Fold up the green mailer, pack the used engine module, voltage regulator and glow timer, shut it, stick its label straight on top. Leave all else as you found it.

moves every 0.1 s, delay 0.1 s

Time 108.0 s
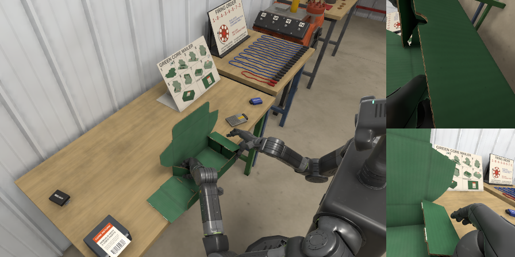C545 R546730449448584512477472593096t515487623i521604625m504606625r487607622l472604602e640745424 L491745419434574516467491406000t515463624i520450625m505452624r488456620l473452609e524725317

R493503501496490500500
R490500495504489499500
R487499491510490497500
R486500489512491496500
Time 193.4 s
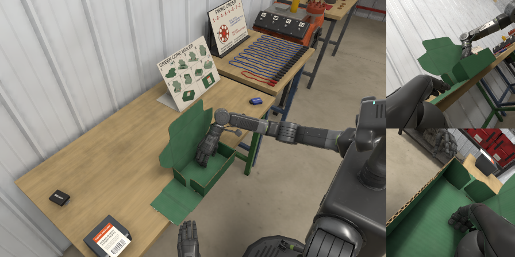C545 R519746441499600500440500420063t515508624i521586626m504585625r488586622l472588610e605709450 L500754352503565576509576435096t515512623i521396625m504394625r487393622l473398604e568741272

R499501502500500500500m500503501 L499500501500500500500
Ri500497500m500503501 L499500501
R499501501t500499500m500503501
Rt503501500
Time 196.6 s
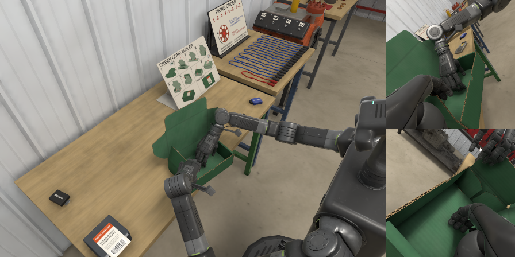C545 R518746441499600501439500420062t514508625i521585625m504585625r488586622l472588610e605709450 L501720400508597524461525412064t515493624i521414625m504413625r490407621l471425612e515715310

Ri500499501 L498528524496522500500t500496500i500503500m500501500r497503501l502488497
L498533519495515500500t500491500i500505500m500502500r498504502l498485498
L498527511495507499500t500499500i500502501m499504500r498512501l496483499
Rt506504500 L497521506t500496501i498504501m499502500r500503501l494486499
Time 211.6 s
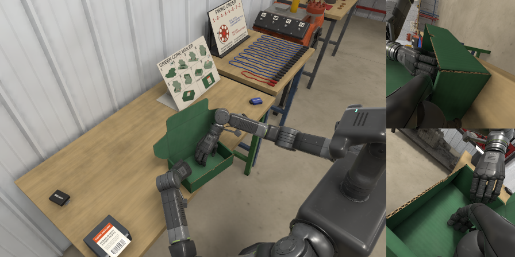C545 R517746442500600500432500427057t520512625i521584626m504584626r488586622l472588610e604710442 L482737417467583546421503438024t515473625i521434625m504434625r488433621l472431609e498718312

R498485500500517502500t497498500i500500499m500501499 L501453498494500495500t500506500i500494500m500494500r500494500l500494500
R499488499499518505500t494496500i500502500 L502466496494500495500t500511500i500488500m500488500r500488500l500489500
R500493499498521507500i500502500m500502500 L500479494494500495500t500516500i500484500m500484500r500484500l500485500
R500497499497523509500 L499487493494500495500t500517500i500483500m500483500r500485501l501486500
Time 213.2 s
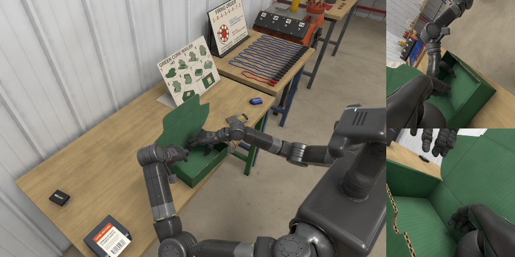C545 R503741452463593501407463503062t516509625i521585625m504586625r488586622l473588609e616725436 L481715409486597522422504437096t515512623i521398626m504393625r488394622l473399604e490702321

R484498519500493501500
R493498508l499501500
hold
R501499500l500499501
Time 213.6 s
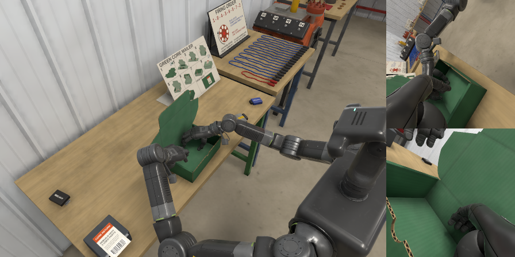C545 R498741457463593499407463498062t516509625i521585625m504586625r488586622l472588609e611720438 L481715409486596523422504437096t515512623i521398626m504393625r488394622l473399604e490702321

Rl500500501
hold
hold
Rl500501500 L502499499
hold
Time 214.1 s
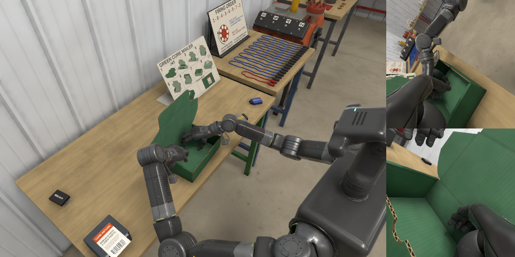C545 R498741457462593499407462498062t516509625i521585625m504586625r488586622l473588610e611721438 L481715409486596523422504437096t515512623i521398626m504393625r488394622l473399604e490702321

Rl499502499 L502499499
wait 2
Rl500502499
hold
Rl500502499
Rl499503499
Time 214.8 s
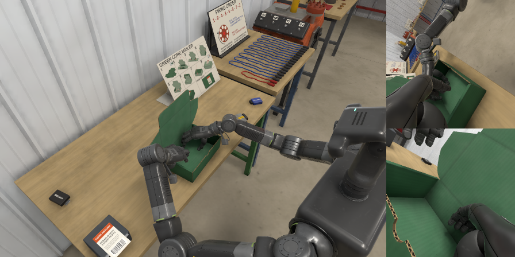C545 R498741457462593499407462498062t516509625i521585625m504586625r488586622l473585610e611721438 L482715409486596522422504437096t515512623i521398625m504393625r488394622l473398604e490702321

hold
hold
hold
hold
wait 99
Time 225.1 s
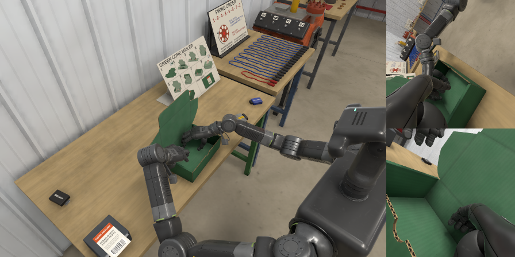C545 R498741457462593499407462498062t516509625i521585625m504586625r488586622l473585610e611721438 L482715409486596522422504437096t515512623i521396625m504393625r488394622l472397603e490702321

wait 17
R506479490500497500500t499501499i500496500m500497500r500497500l499502499
R511459480500494500500t499507499i500495500m500495500r500495500l499497499
R515448478502492500500t500504499i500495500l499494499
R515452482503490500500t500506500i500493500m500494500r500493500
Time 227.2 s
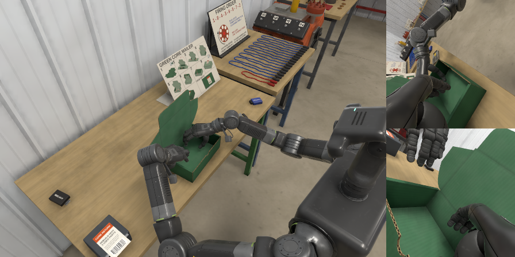C545 R502726450463593498408463489052t515513624i521580625m504581625r488581622l473580610e613718440 L482715409486596523422504437096t515512623i521396625m504393625r488394622l472397603e490702321

R515467498509485499500t500509500i500489500m500490500r500489500l500492499
R513482514515479499500t500503500i500498500m501500500r500494500l500497500
R513494527519476499500t501517497i500493498m501497499r500495500l500496500
R512499530519476499500t500501500i500496500m500496500r500497500l500497500
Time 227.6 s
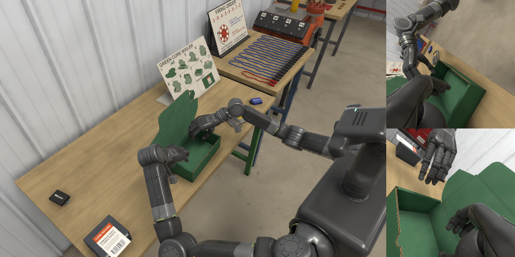C545 R507720455463593505414468461039t515521624i521573625m504577625r488573622l473575609e613710447 L482715409486596522422504437096t515512623i521396625m504393625r488394622l472397603e490702321

R512501531520476499500t500502501m500496501
R511501529520476500500t499498502m500497501r500498500
R512501530520476500500t500506500i500497500m500499500
R512504529520478500500t502519495i500490498m500494499r500498500l500498500
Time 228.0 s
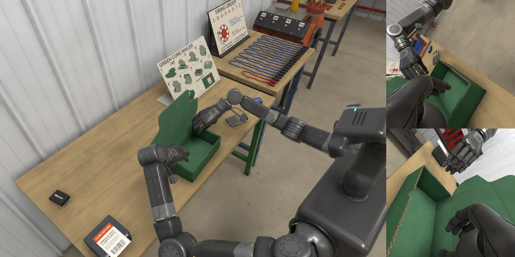C545 R512721471459589519436487424028t515527624i521567625m504571625r488570622l473572609e611702450 L482715409486596523422504437096t515512623i521396625m504393625r488394622l472397603e490702321

R509517523518483503500t500501500i500499500m500496500r500498500
R505533515515489506500t500504499i500498499
R502547507511495509500t499491502i500504501
R501549503508499510500
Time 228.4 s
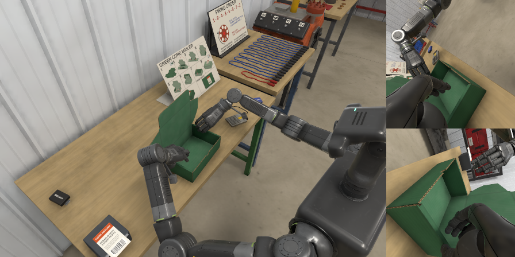C545 R512732476449581528448497415020t515531623i521565624m504568625r488568622l473570609e613706449 L482715409486596522422504437096t515512623i521396625m504393625r488394622l472397603e490702321

R501540500505500507500i500503501
R501526500
R500518499
R501519499
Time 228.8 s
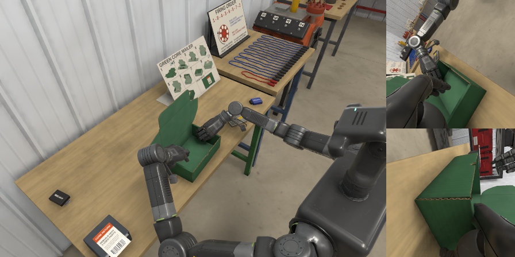C545 R512744476444577531448496415026t515526624i521567625m504568625r488568622l473570609e615712446 L482715408486596523422504437096t515512623i521396625m504393625r488394622l472397603e490702321

R502520500
L500500502499500500500
hold
hold
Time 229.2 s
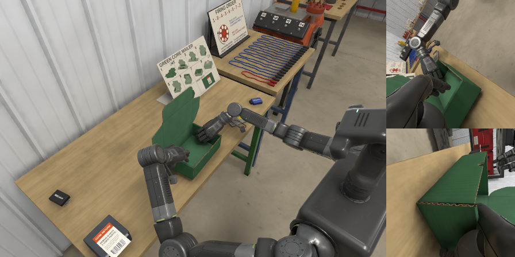C545 R512745476445578531448497415026t515526624i521567625m504568625r488568622l473570609e614712446 L482715408486597522422503437096t515512623i521396625m504393625r488394622l472397603e490702321

hold
L500499501
hold
hold
Ri501501500
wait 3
Ri501500501
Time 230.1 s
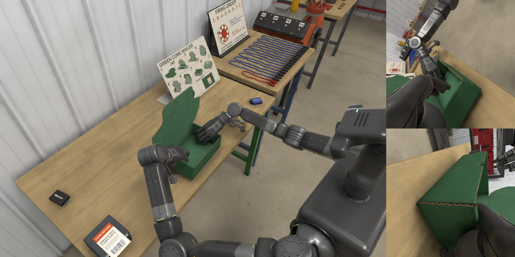C545 R512745476445578531447497415027t515526624i521568625m504568625r488568622l473570609e614712446 L482715408486597522422503437096t515512623i521396625m504393625r488394622l472397603e490702321

hold
hold
hold
Ri501501500
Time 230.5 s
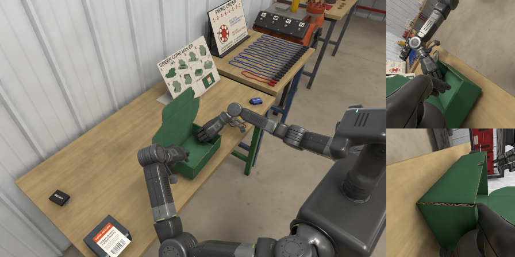C545 R512745476445578531447497415026t515526624i521567625m504568625r488568622l473570609e614712446 L482715408486597522422503437096t515512623i521396625m504393625r488394622l472397603e490702321

R503514503
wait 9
Ri502501501
hold
hold
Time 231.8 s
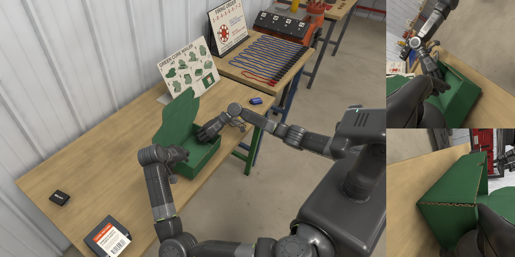C545 R512745476445577531447497415026t515526624i521567626m504568625r488568622l473570609e614712446 L482715408486597522422503437096t515512623i521396625m504393625r488394622l472397603e490702321

hold
hold
Ri501502500
Ri500503500
hold
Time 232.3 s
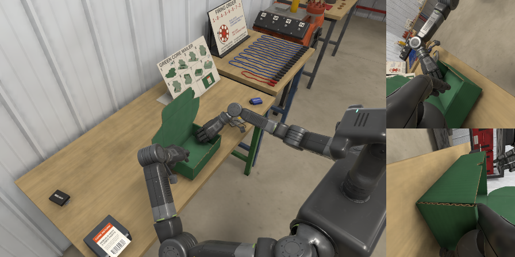C545 R512745476445577531447497415026t515526624i522567625m504568625r488568622l473570609e614712446 L482715408486597522422503437096t515512623i521396625m504393625r488394622l472397603e490702321

hold
hold
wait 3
Ri501501501
hold
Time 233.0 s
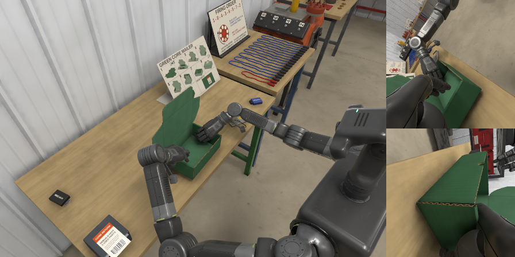C545 R512745476445578531447497415027t515526624i521568625m504568625r488568622l473570609e614712446 L482715408486597522422503437096t515512623i521396625m504393625r488394622l472397603e490702321

hold
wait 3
Ri501502501
R502514502
R501513500
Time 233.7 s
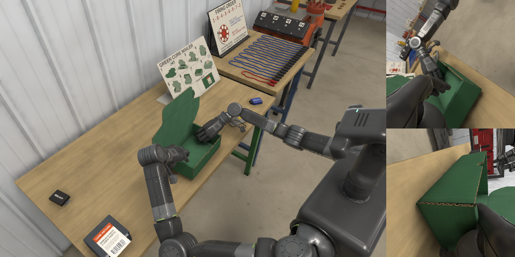C545 R512745476445578531447497415026t515526624i521567626m504568625r488568622l473570609e614712446 L482715408486597522422503437096t515512623i521396625m504393625r488394622l472397603e490702321

R500510499t500498500i501505500m500502500r500502500l500501500
R501506499i501506500
R501501500i501507501m500501500
R502496502
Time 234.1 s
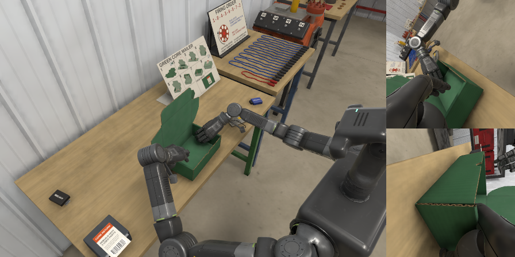C545 R512745475446578531448498415031t515524624i522571626m504570625r488570622l473571609e614713446 L482715409486597522422503437096t515512623i521396625m504393625r488394622l472397603e490702321

R502486503499500500500t500495500i500508500m500505500r500505500l500506500
R501474504496500495500t500490500i499509499m500510500r500510500l500510500
R500464502493499490500t500496500i499501499m500504500r500504500l500505500
R501462500491499487500t500493500i499503500m500506500r500506500l500506500
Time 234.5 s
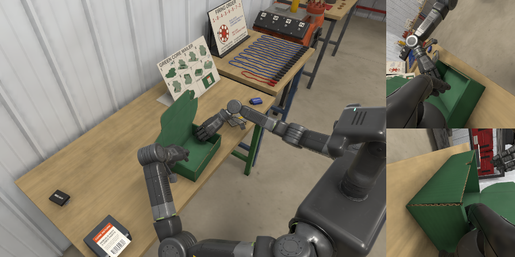C545 R512736477451583527448497415046t515517624i521579625m504577625r488577622l473579609e611706448 L482715409486597522422503437096t515512623i521396625m504393625r488394622l472397603e490702321

R502462499491500486500t500491500i500507500m500509500r500509500l500506500
R503462498491500486500l500506500
R504470498493500488500m500505500
R503484498496500494500i500501500l500503500
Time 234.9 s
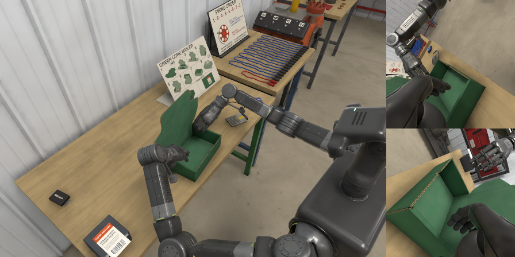C545 R513722476468593516447497415061t515509624i521585625m504585625r488586622l473586609e601691450 L482715409486597522422503437096t515512623i521396625m504393625r488394622l472397603e490702321

hold
hold
hold
hold
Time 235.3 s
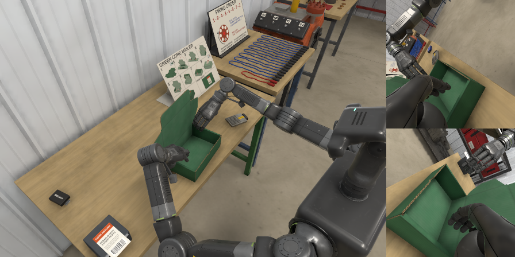C545 R513722476469594515447497415062t515508624i521585626m504585625r488586622l473588609e601690450 L482715409486597522422503437096t515512623i521396625m504393625r488394622l472397603e490702321

hold
hold
hold
hold
hold
hold
hold
hold
hold
hold
hold
hold
hold
hold
hold
hold
R501499499
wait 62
R501501500t500503500i500497500m500497500r500498500l500498500 L508502516497495497500t500492502i500503501m500504501r500502500l500503502
R501504500501499501500t500509500i500492500m500491500r500492500l500493500 L514505533494489495500t500486502i500508501m500509501r500508500l500507504
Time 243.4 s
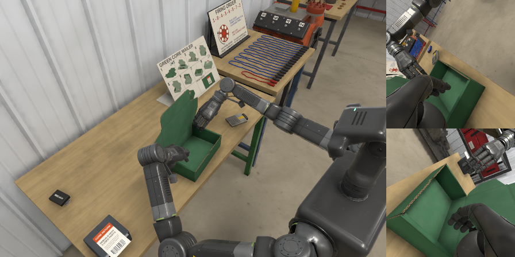C545 R513722476469594516447497415061t515509624i521585626m504585625r488586622l473587610e601690450 L482715410487597520424503435096t515511623i521396625m504394625r488394622l473398603e490702323

R501505501t500512500i500488500m500488500r500488500l499489500 L518506543492486494500t500484501i500511500m500512500r500511500l500510505
R501505502500499501500t500511500i500488500m500488500r500488500l499490499 L517506542492486494500t500488500m500511499r500511500l500510504
R501504501501498501500t500508500i500495500m500495500r500495500l500492500 L517506542493486493500t500497499i500504498m500511499r500511500l500508503
R501505500501498501500t500504500i500494500m500494500r500494500 L517508540493487494500t500496500i500506499m500505500r500509500l500504501
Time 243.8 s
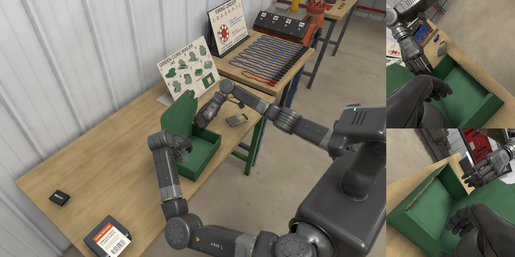C545 R513725477467593516449497414034t515522624i521572626m504571626r488573622l473574609e600691449 L490719430496600506440502420070t515495624i521409625m504411625r488410622l473411609e495699339

R501510500501499501500t500507500i500494500m500494500r500494500l500495500 L514516534494489495500i500505500m500505500r500504500l500502500
R500516500t500503500i500494500l500496500 L509526527496491496500i500501500m499500500r500503500l500501500
R500522500t500504500i500496500m500496500r500495500l500495500 L502537516498494498500t500493500i500502500m500502500
R499524499t500503499i500497499m500498499 L498543507t501500500m500502500
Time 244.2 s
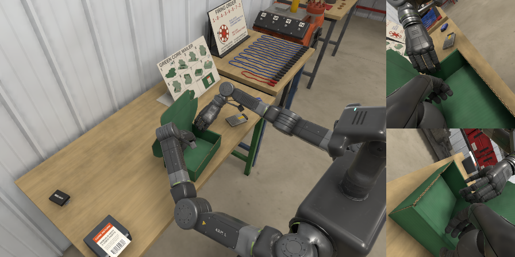C545 R513731478466593516450497414024t515526624i521565626m504565626r488567622l473569609e600693448 L493729439500600499449500414063t515490624i521412625m504412625r488414622l473412609e502698349

R499524499t501510498i500494499m500497499 L496544501t500496500i500504500
R499521499t500501500i500499500m500499500 L498541500t500503500i500501500
R500515499t501505499i500497500m500498500 L500533499
R502510499t500497501i500503500m500501500 L502526498
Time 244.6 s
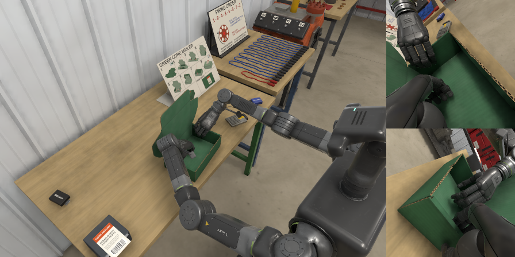C545 R512740478467593516450497414016t515532624i521562625m504563625r488564622l473567609e598695446 L492746440500600500449500414061t515491624i521415625m504415625r488414622l473412609e505704350

R501504498 L502516497
R500502499
hold
Li501498501m500499501
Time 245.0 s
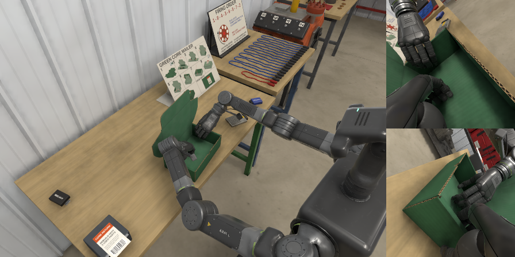C545 R513742477466593516450497414019t515530624i521564625m504564625r488564622l473567609e598696446 L492746441499600501449500414062t514493624i520416625m504415625r488414622l473412609e505703350

hold
Lt501498501
R499498500
R499498501 Li501497500
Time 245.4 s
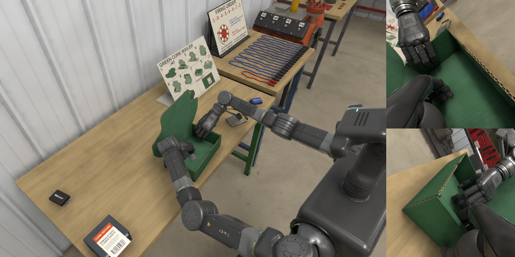C545 R513741477466593516450497414019t515530624i521564625m504564625r488564622l473567609e598695446 L492746441500600501449501414062t515493624i520416626m504415625r488414622l473412609e505704350

Lt501498500
Li501496500
hold
Lt501497500i502496500
Rt500505500i500497500m500496500r500494500l500494500 Lm499498501
hold
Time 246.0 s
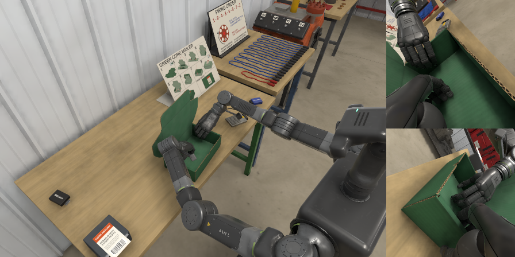C545 R513741477466593516450497414019t515530624i521564625m504564625r488564622l473567609e597695446 L492746441500600501449501414062t515492624i521415625m504415625r488414622l473412609e505704350

Ri500496500m500496500r500494499l500494500 Lt501497501i501496500
Rt500504500i500496500m500496500r500494499l500494500 L501516496
R499500500t500504500i500496500m500496500r500495500l500494500
Rt500499500i500496500m500496500r499500500l500494500
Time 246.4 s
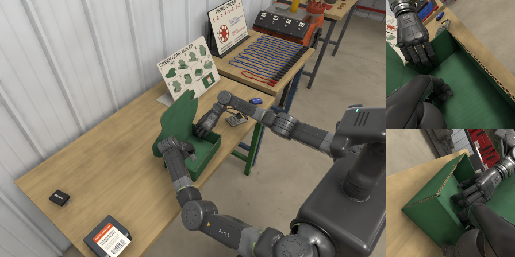C545 R513741477466593516450497414009t515535625i521559625m504558625r488557622l473557610e597695446 L492746441499600501449500414063t514492624i522414625m504415625r488414622l473412609e505704350

Ri500496500m500495500r500501499l500497500 Li500498500
Ri500496500m500501500l500500499 Lt502496500i500499500
R500500501500500500500t500502500i500499500m500499500r501500500l500499499
Rt501514496i499496498m500497498l500498499
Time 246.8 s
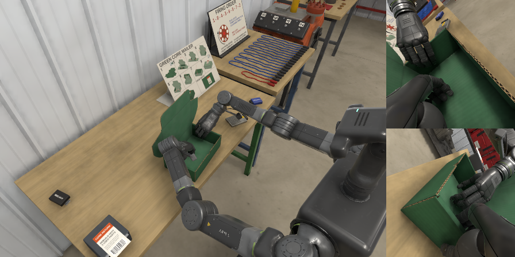C545 R512741477466593516450497413008t515533625i521556626m504557625r488558621l472556609e597695446 L492746441499600501449500414063t514492624i522413625m504415625r488414622l473412609e505704350

Rt502525491i499490496m500493497r500498499l500499500 Li500500501
Rt503531486i499485493m500491496r500496499l501498499 Lt503496501m500498502
R499502500501500502500r500497499l501497499 Li499500501
R499506500503500505500i499484493m501490495 Li499500500
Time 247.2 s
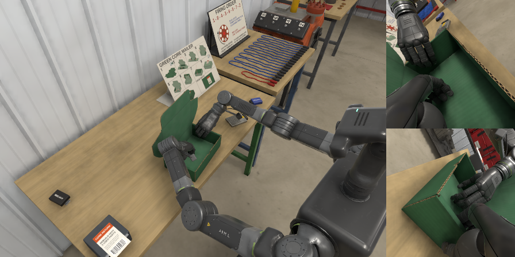C545 R512741477465592517450497413004t515536624i521555625m503555625r488556621l472556609e598696446 L492746441500600501449501414063t514492625i522414626m504415626r488414622l473412609e505704350

R500510500504500508500i499485494m501491496r500497499e520520504 Lt502497500i499497499m500499500
R500513500505500510500e523523503 Lt501493500i499501500m500501500
R500516500506500510500 Lt502487499i500504500m501503499
R500518500506500509500 Lt502484499i500506500m501504500
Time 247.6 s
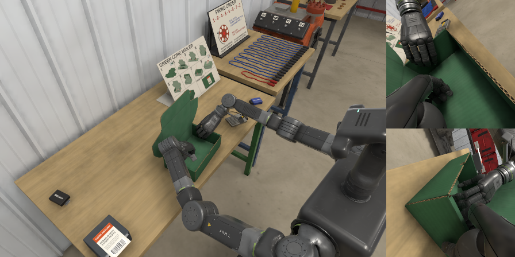C545 R512742477453585523451497413003t515537624i523555625m503555625r487556621l472556609e607704447 L492746440499600501449501414063t513492624i520413626m503415625r488414622l473412609e505704350

R500519500505501509500 Lt502486499m501503500
R500521500505501509500 Lt502490500i501506500
R500520501504500506500t503516494i498493497m501496498r500498499l501499500 Lt502493500i501505500m500499500
R500518501501500502500t501500500i500501500m500500501r500500501l501500500 Lt502495500i501504500
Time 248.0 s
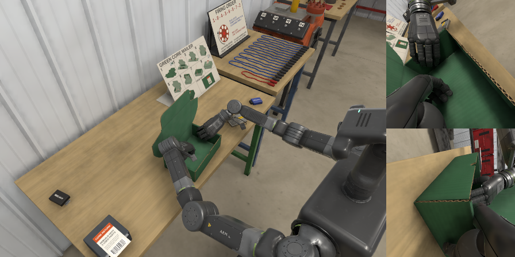C545 R512744477443576530451498413004t513536624i522555625m504555625r487556621l471556610e613711446 L492746440499600501449500414061t513491624i520412625m504418625r488414622l473412609e505704350

Rt501499500m500501500r500501500l500501500 Lt502496500i501503500m500498500
Rt501499500i501502500m500502500r500502500l500502500 Lt502497500
R500516502501499501500t502500499i501502500m500503499r500503499l500502500 Lt502498501i500502501
Rt501499500i500503500m500503500r500504500l500503500 Lm500498501
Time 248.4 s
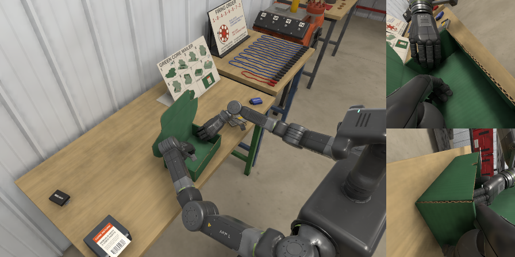C545 R512744477444578529450497413009t513533624i523557625m504557625r487558621l471557609e613710446 L492746440499600501449500414062t513492624i521413625m504417625r488414622l473412609e505704350

R500515502t502493500i499509500m500509500r500509500l500508500
Rt502492500l500508500 Lt502498500i501501500
Rt501495500i499506500l501508500
Rt500499500i499502500 Lt502496500i501502500
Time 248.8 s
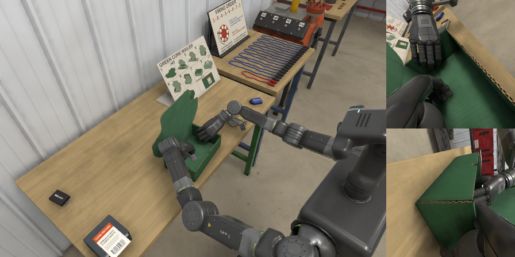C545 R512744477445578529451497413025t515526624i522566625m504566625r487567621l472567609e613710446 L492746440499600501449501414062t513492624i520413625m504416625r488414622l473412609e505704350

Rt500501500 Lt502497500
Li501501500
hold
R500515502 Lt502498501
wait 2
R500508502501499501500t500498500i499504500m500503500r500503500l501504500
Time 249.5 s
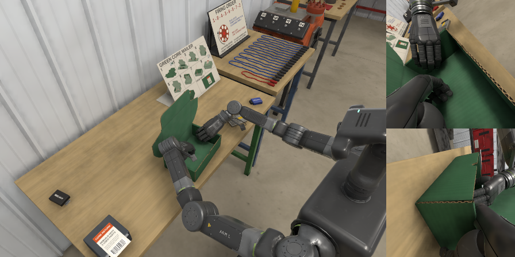C545 R512744477444578529451497413024t515527624i522566625m504566625r487567621l472568609e613710446 L492746440499600501449501414062t513492624i520413625m504416625r488414622l473412609e505704350

R500501502500499500500
R499494502
R499489502500500501500 Lt502498500
R499490501
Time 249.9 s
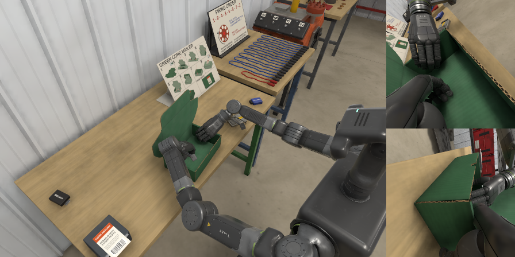C545 R512743477445579528451497413029t515525624i521569625m504569625r487570621l473572609e613709447 L492746441499600501449500414062t514493624i521414625m505417625r488414622l473412609e505704350

hold
R500500500500500500500
hold
R500497500499500499500t500496500i500503500m500503500r500503500l500503500 L500513496
R500478499495500492500t500490500i500509500m500509500r500509500l500509500 L500498495
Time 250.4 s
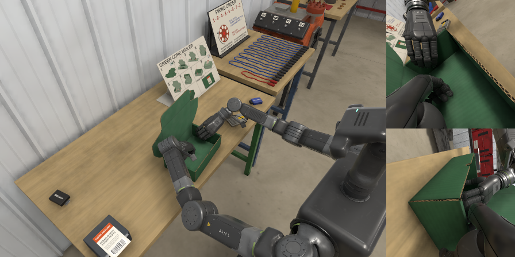C545 R513741478446579528451497413031t515524624i521570625m504570625r487570621l473573610e613709447 L492746441500600501449501414062t514493624i521414625m505417625r488414622l473412609e505704350

R501457499491500486500t500497500i500503500m500503500r500503500l500503500 L500480494
R506447500489504484500t500494500i500505500m500506500r500506500l500505500 L500464494m500499500
R513453501489509486500t500491500i500508500m500509500r500509500l500506500 L501457494t500501500i500501500
R522469506491517491500t500485500i500514500m500515500r500514500l500511500 L503467492e491488496
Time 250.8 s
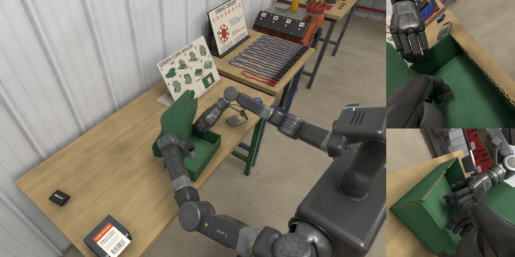C545 R515724478464591519445495417048t515515624i521578625m503579625r487579621l473581610e607695451 L492735439500600500449500414061t515491624i521414625m504415625r488414622l473412609e502701348

R527483511492523496500t500483500i500517500m501516500r500516500l500512498 L503477492
R530493514493526499500t500482500i500517500m501517500r500517500l500512496 L502484492
R529493514494526501500i500509501l500511495 L502485493
R529492513494527501500i500506500e539509506 L501484492
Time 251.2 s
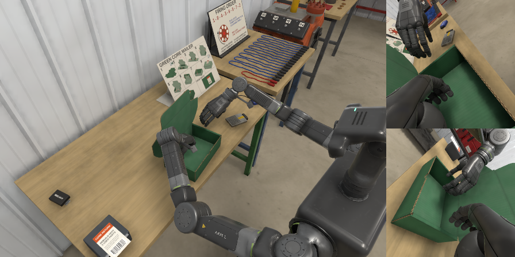C545 R525719483473594520423491437087t515496624i521598625m504598626r487598622l473593608e620699455 L493728436500600500449500414062t515492624i521415625m504415625r488414622l473412609e500699346

R529492513494527500500 L501485491
R529492513494527500500l499504498 L502484491
R529493513494527500500 L502485491
R527493513494526500500 L501485490
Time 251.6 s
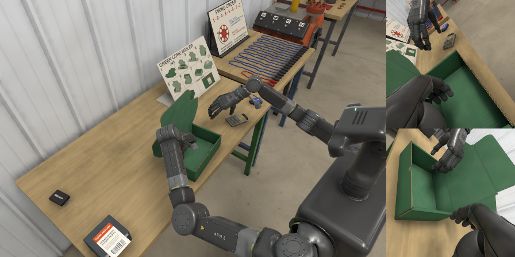C545 R538716489480596521405487472094t515492624i521601625m504601625r487601622l473598605e635701457 L494721433500600500449500414062t515492624i521415625m504415625r488414622l473412609e498698344

R526493513494526500500 L500486487500499500500
R524495513494526500500 L499488480500497499500
R521497513494526500500 L498490473501495499500
R517500513494526500500 L496492463501492499500
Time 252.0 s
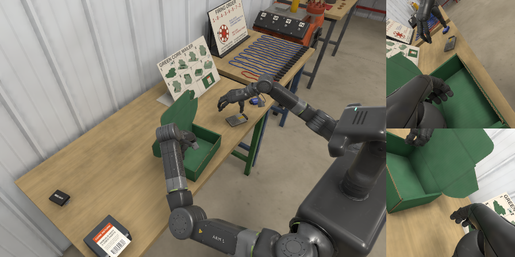C545 R550714496489598518402486515094t515492624i521601625m504601625r487601622l473599605e644701457 L494715426500600501453501412062t515492624i521415625m504415625r488414622l473412609e495699337

R513501514494526499500 L494494454502489499500
R509503513494525499500 L492496449502487499500
R507504513495524500500 L492497446502486499500
R508505513495524500500 L492497446502486499500
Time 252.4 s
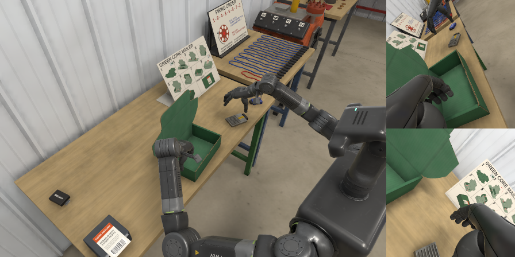C545 R554715501494599513412489546094t515492624i521601625m504601625r487601622l473599605e644701457 L491714409500600503466503406062t515492624i521415625m504415625r488414622l473412609e491706316

R508505513495524500500 L492497446502487499500
R508505513495524500500 L492497445501487499500
R508505513495524499500 L492497445501486499500
R508504514495524499500 L492497445501486499500
